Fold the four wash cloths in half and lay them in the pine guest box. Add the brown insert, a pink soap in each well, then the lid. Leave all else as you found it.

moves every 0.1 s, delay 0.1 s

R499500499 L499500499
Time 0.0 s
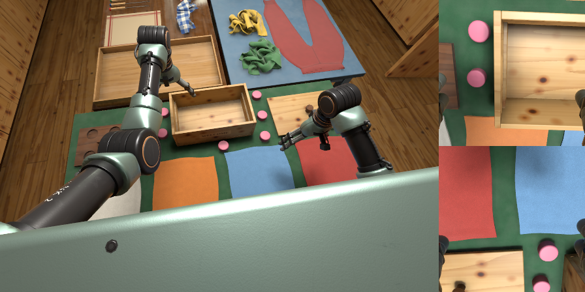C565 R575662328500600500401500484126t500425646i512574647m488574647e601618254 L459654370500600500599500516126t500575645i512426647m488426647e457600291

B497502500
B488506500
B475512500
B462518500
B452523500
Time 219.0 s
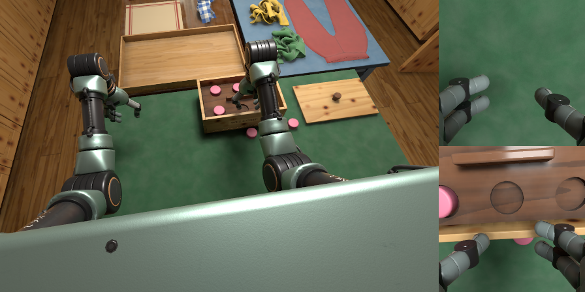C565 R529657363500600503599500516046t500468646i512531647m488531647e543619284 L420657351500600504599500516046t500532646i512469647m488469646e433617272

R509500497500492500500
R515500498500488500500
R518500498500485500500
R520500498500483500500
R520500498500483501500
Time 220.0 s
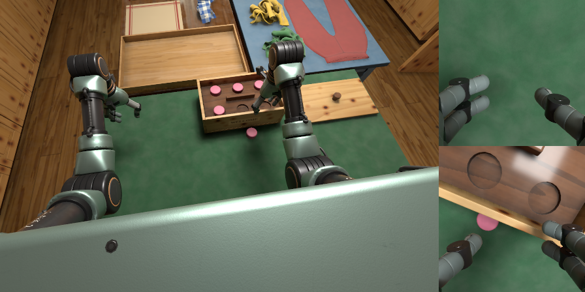C565 R545656362498600504579500562061t500460646i512538647m488539647e557621284 L420657351500600504599500516046t500532646i512469647m488469646e433617272

R520501499500483500500
R520500499500483500500
R520501499500483500500
R521501499500483500500
R522502500500483500500
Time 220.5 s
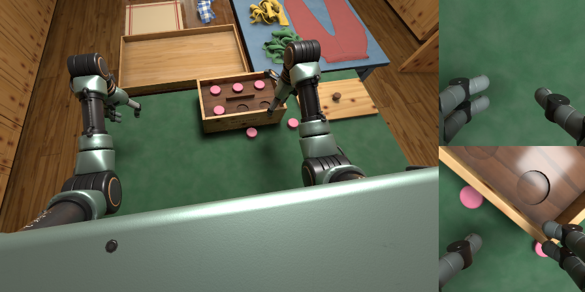C565 R555657362497600502557500582061t500460646i512538647m488539647e567621284 L420657351499600504599500516046t500532646i512469647m488469646e433617272

R521502500500483500500
R521503499500483500500
R520503499500483500500
R520503499500483500500
R519502500500483500500
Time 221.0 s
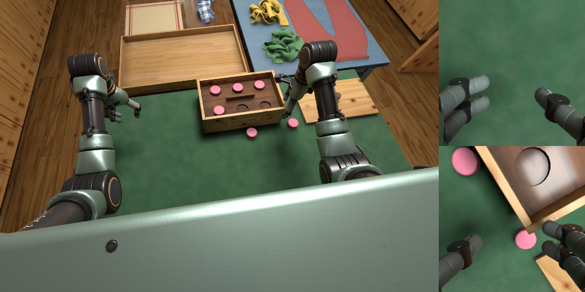C565 R565657362496600501532500595061t500460646i512538647m488539647e577619284 L420657351499600504599500516046t500532646i512469647m488469646e433617272

R518503500500483500500
R517503500500483500500
R517504499500483500500
R515506499500484500500
R513509499500486500500
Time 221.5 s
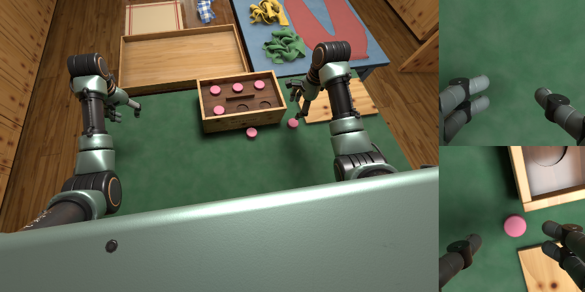C565 R575659362496600500499500600061t500460646i512538647m488539647e585617284 L420657351499600504599500516046t500532646i512469647m488469646e433617272

R512520500501490500500
R511530500501493500500
R508531499500496500500
R505525499500497500500
R502513499
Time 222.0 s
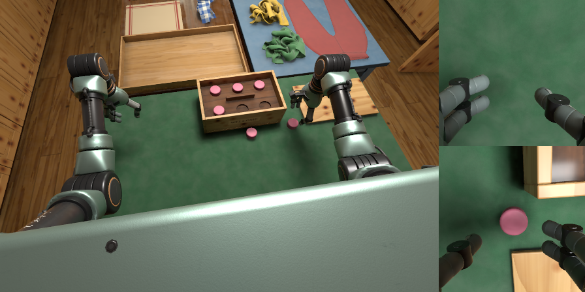C565 R580669362496600499485500599061t500460646i512538647m488539647e587617283 L420657351499600504599500516046t500532646i512469647m488469646e433617272

hold
hold
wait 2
R500506499
R499512500
R498518500
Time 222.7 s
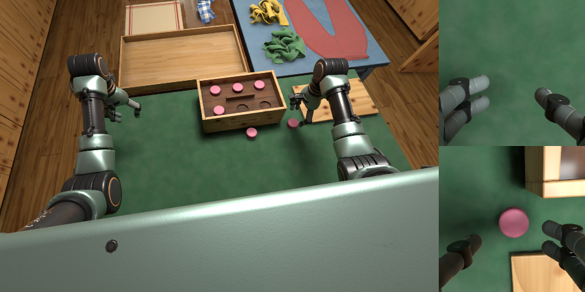C565 R581673363496600499484500599061t500460646i512538647m488539647e586617283 L420657351499600504599500516046t500532646i512469647m488469646e433617272

R498521500
R499524499
R499523499
R500518499
R500512500
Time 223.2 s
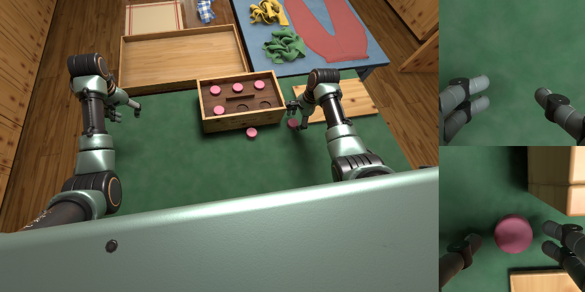C565 R580684363496600499484500599061t500460646i512538647m488539647e583618284 L420657351499600504599500516046t500532646i512469647m488469646e433617272

R500507500
hold
hold
hold
Rt500505500i500495500m500495500
hold
